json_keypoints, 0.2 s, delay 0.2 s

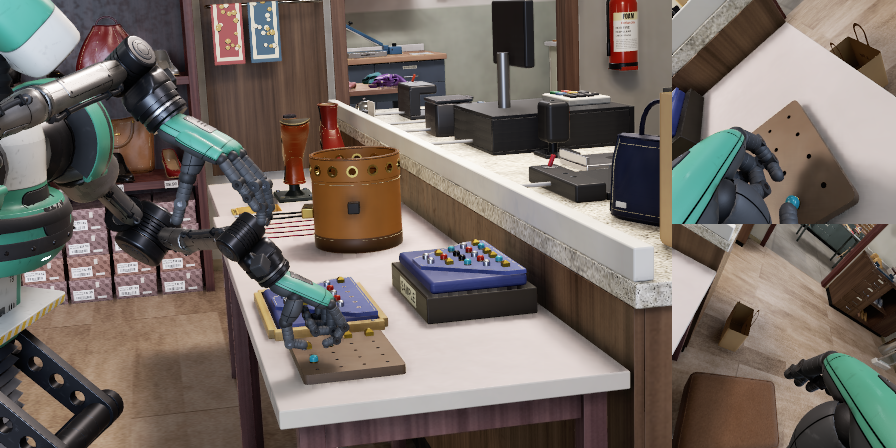R 409 -126 328, 0 0 -100, 100 0 0, 96, tips 15 -12 123, 21 106 124, 4 106 125, -13 107 122, -28 104 102. L 455 207 36, 0 -1 -100, -95 -32 0, 12, tips 18 -28 106, 18 -66 108, 6 -44 74, -10 -41 66, -22 -39 59. Camera 790 -1491 590, -16 97 -20, 99 16 -6
{"right": {"points": [409.2, -125.8, 447.5, 351.1, -125.8, 327.6, 467.1, -125.8, 327.5], "thumb": [14.9, -12.0, 123.1], "index": [21.1, 105.6, 124.2], "middle": [3.9, 106.3, 125.3], "ring": [-12.5, 106.7, 121.6], "little": [-28.2, 104.4, 102.2]}, "left": {"points": [454.2, 208.0, 156.4, 439.5, 202.2, 36.4, 469.7, 212.4, 36.4], "thumb": [17.5, -27.8, 106.4], "index": [17.5, -65.9, 107.5], "middle": [6.5, -43.6, 73.8], "ring": [-9.7, -40.6, 65.6], "little": [-21.5, -39.4, 59.1]}}

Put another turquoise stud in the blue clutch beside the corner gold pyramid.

{"right": {"points": [409.1, -125.5, 447.5, 351.0, -125.6, 327.5, 467.0, -125.5, 327.4]}, "left": {"points": [451.8, 210.3, 150.4, 436.9, 204.2, 30.4, 467.6, 214.5, 30.4], "thumb": [17.4, -26.9, 107.1], "index": [17.3, -65.9, 107.3], "middle": [6.5, -43.6, 73.9], "ring": [-9.7, -40.6, 65.7], "little": [-21.3, -39.4, 58.5]}}
